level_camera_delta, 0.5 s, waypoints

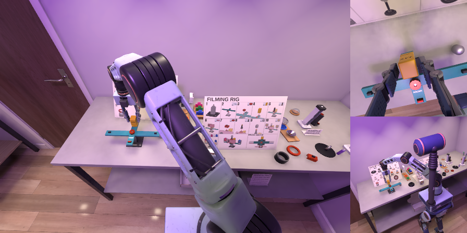R -235 562 533, 0 100 1, 100 0 -3, 46. Base. Head 0 46. Camera 695, 0 72 70, 100 0 0

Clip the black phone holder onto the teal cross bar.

R509464494500501500499 B500500500
